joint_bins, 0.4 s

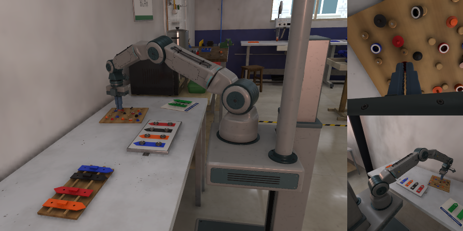R joints 20 60 -15 54 14 67 -112, 673 -304 47, 0 -1 -100, -98 18 0, 3. Torso joints 486. Base. Camera 127 945 499, 18 -92 -36, -98 -18 -3

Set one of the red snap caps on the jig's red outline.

106 81 107 211 141 99 210 0 128 128 128 128
